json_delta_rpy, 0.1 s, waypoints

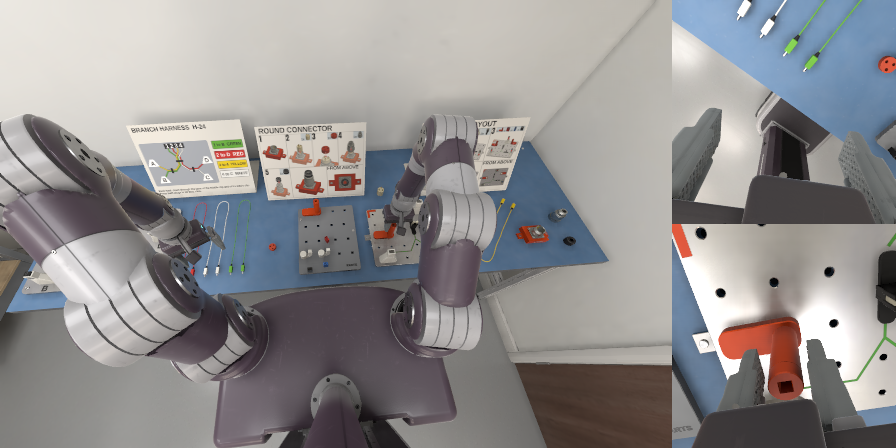R 424 -257 65, 0 0 -100, -1 -100 0, 36. L 306 344 226, 0 0 -100, 45 -89 0, 94. Base. Camera 8 -6 871, 49 -5 -87, -9 -100 0

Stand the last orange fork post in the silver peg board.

{"right": {"position": {"x": -0.2, "y": -0.3, "z": 5.3}, "rotation": {"roll": 0.3, "pitch": -0.1, "yaw": 0.3}}, "left": {"position": {"x": -0.1, "y": 0.4, "z": -0.1}}, "base": {"forward": 0.4, "left": 0.6, "turn_left": 0.0}}
